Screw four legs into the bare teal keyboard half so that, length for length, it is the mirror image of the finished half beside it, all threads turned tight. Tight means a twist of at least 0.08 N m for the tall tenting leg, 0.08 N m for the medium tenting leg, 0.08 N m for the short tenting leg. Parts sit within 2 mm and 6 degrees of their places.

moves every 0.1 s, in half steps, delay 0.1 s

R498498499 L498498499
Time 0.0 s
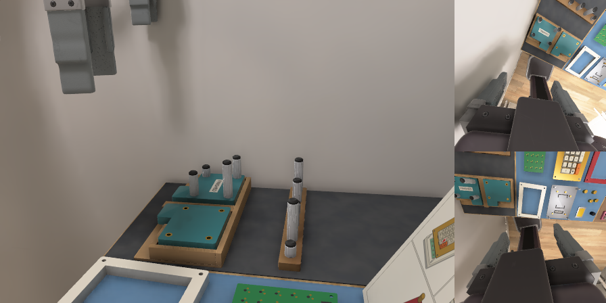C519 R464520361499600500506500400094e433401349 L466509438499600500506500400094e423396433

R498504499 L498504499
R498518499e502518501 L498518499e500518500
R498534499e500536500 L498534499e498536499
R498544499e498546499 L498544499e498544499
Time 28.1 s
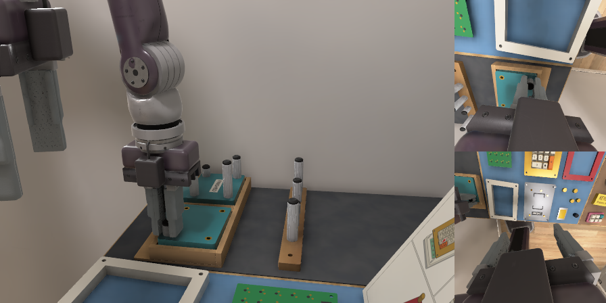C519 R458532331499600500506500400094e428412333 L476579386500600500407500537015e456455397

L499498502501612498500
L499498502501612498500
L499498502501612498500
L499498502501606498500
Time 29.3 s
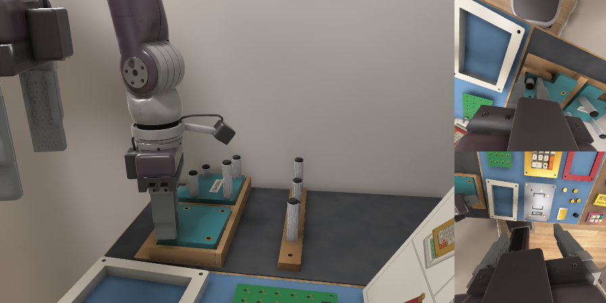C519 R458532331499600500506500400094e428412333 L476579386500600500496500600024e456455396

L497498501498392499500
L497498501498390499500
L497498501500388500500
L499498502500388500500
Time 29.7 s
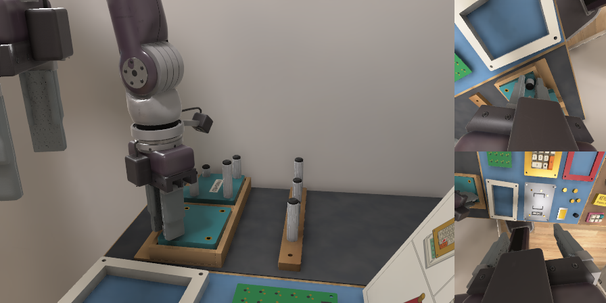C519 R458532331499600500506500400094e428412333 L476580386500600500427500568024e456455397

L499498502500388500500
L499498502500388500500
L497498501498388499500
L497498501498388499500
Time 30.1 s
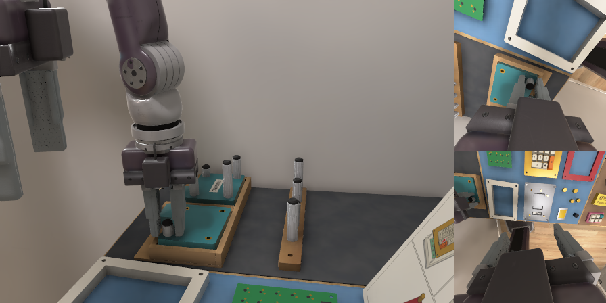C519 R458532331499600500506500400094e428412333 L476579387500600501400500491024e456455396

L497498501497388501500
L499498502499388502500
L499500502500388500500
L497500501500388500500
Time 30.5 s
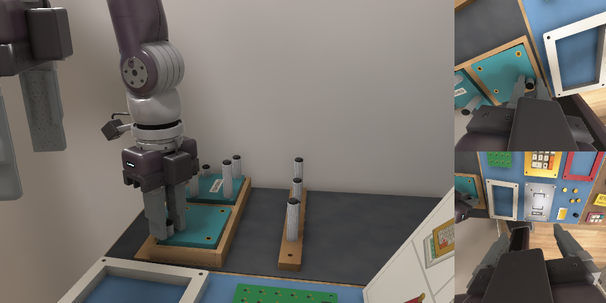C519 R458532331499600500506500400094e428412333 L476579387500600500439500420024e456455397

L497498501498388499500
L499498502498388499500
L497498501497388501500
L497498501497388501500
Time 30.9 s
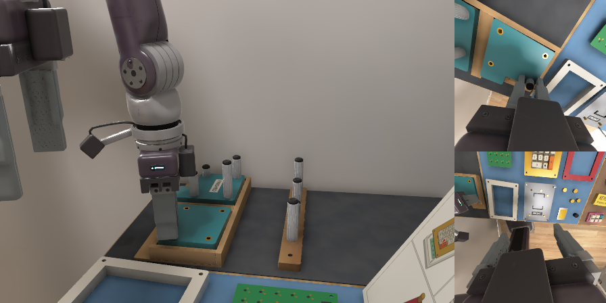C519 R458532331499600500506500400094e428412333 L476579386500600500518500402024e455455397

L499498502500390500500
L499500502500390500500
L497500501498388499500
L497498501498388499500
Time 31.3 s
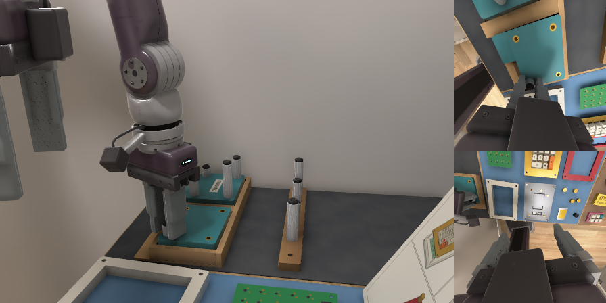C519 R458532331499600500506500400094e428412333 L476580386500600500584500446024e455455397

L497498501500388500500
L499498502500388500500
Re498500499 L499498502498388499500e505498498
L497498501498396499476
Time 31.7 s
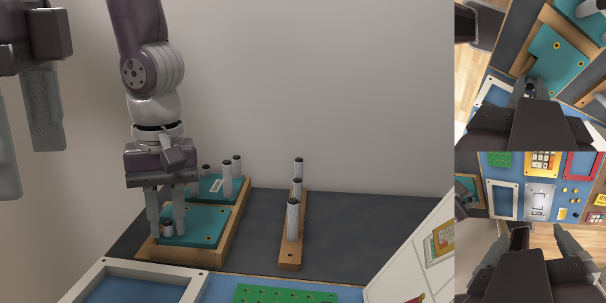C519 R458532331499600500506500400094e428412333 L476579387500600501597500526024e455456397

L497498501500432500500
L499498502500480500500
L499498502500540500500
L499498502500586500500
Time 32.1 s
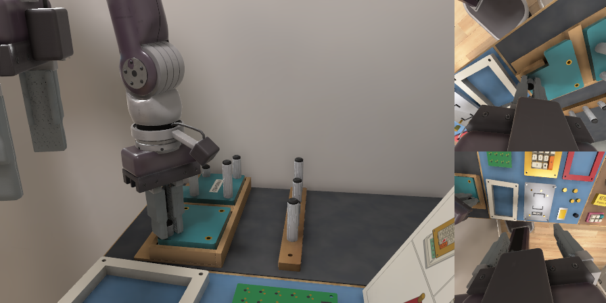C519 R458532331499600500506500400094e428412333 L476580387500600500581500558015e456455396

L499498502500608500500
L497498501501612498500
L497498501501612498500
L499498502500612500500
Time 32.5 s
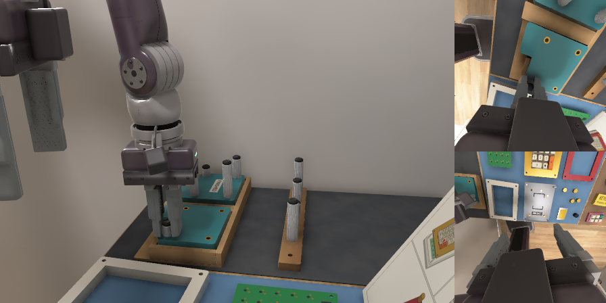C519 R458532331499600500506500400094e428412333 L476580386500600500599500484015e456455397

L499498502500614500500
L499498502501614498500
L497498501501612498500
L497498501501612498500
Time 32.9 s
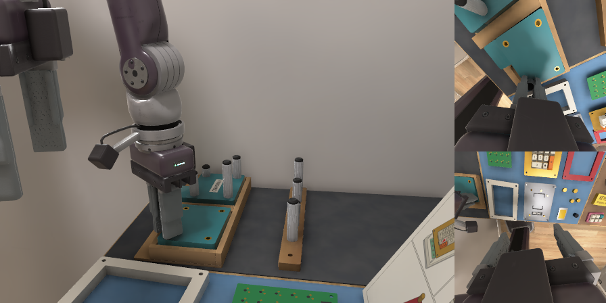C519 R458532331499600500506500400094e428412333 L476580386500600500554500416015e456455397

L499498502503612499500
L499498502502612501500
L499498502500612500500
L499498502501612498500
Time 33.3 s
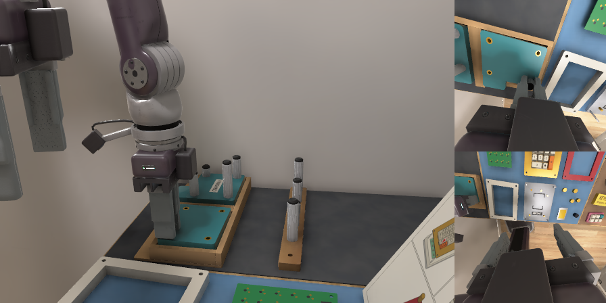C519 R458532331499600500506500400094e428412333 L476580386500600500474500403015e456455397

L499498502501612498500
L497498501503612499500
L499498502503612499500
L499498502500614500500
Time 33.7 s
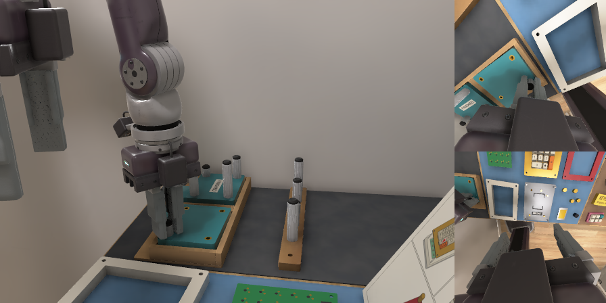C519 R458532331499600500506500400094e428412333 L476580386500600500411500454015e456455397

L499498502500614500500
L499498502501612498500
L499498502501612498500
L499498502501604498500
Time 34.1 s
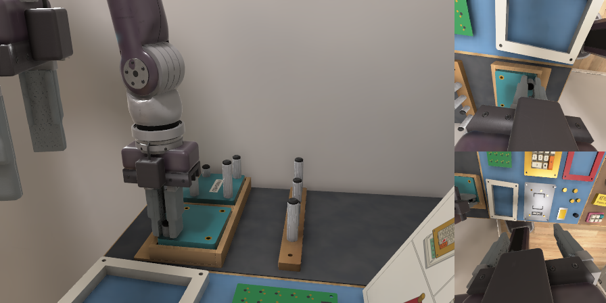C519 R458532331499600500506500400094e428412333 L476580386500600500406500535015e456455397

L499498502501566498500
L499498502501524498500
hold
hold
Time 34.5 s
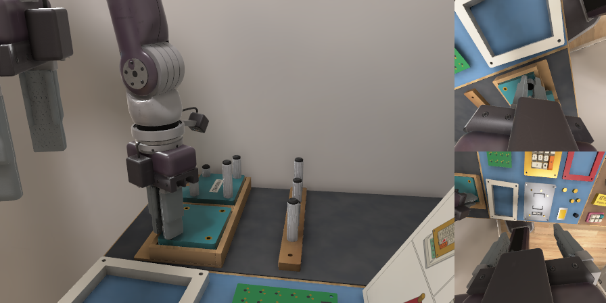C519 R458532331499600500506500400094e428412333 L476580387500600500427500569015e456455397

L497498501500528500500
L497498501500556500500
L497498501500566500500
L499498502500562500500
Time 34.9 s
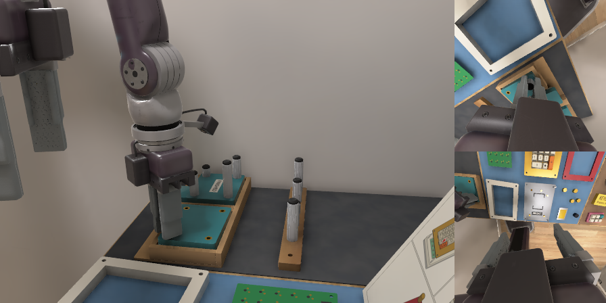C519 R458532331499600500506500400094e428412333 L476580387500600500448500585015e456455397

L499498502500540500500
hold
hold
hold
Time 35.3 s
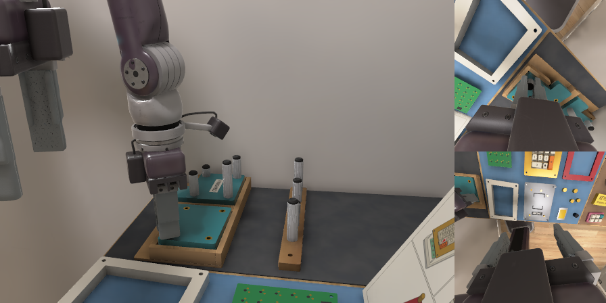C519 R458532331499600500506500400094e428412333 L476580387500600500470500595015e456455397

L497498501501498498510
L497498501501488498509
L497498501500456500500
L499498502498422499500
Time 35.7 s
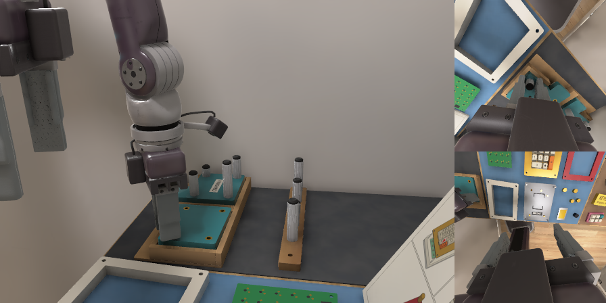C519 R458532331499600500506500400094e428412333 L476580386500600500462500593024e456455396

L499498502498404499500
L497498501500400500500
L497498501499400502500
L499498502498408499476
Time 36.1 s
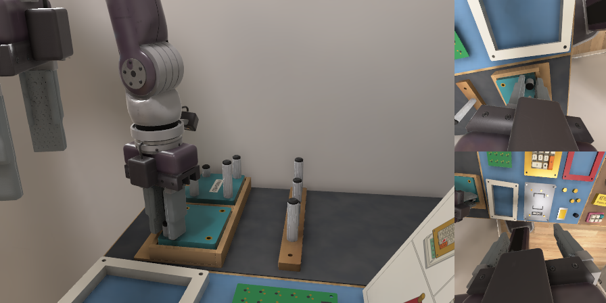C519 R458532331499600500506500400094e428412333 L476580386500600500412500547024e455455397

L499500502500440500500
L497500501500480500500
L497500501500526500500
L497500501500562500500
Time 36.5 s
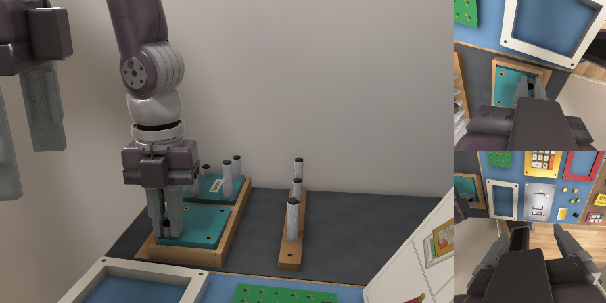C519 R458532331499600500506500400094e428412333 L476580387500600500401500515015e455455397

L497500501500580500500
L497500501500582500500
L497500501500582500500
L499500502501576498500
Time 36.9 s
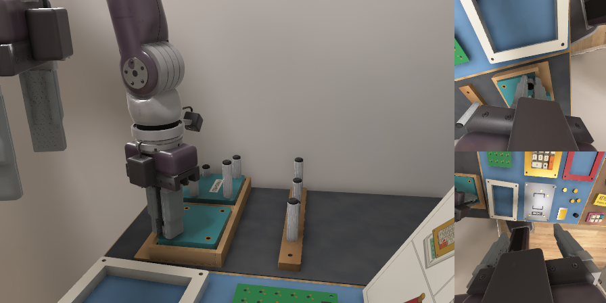C519 R458532331499600500506500400094e428412333 L476580386500600500425500566015e455455397

L499500502501548498500
hold
hold
hold
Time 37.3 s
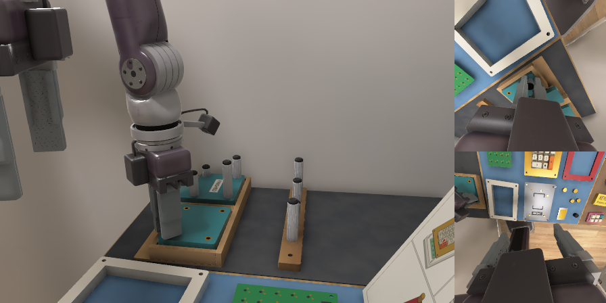C519 R458532331499600500506500400094e428412333 L476580387500600500447500585015e455455397

L499500502500504500512
hold
L497498501
L497492501498496499500
L499476502500486500500
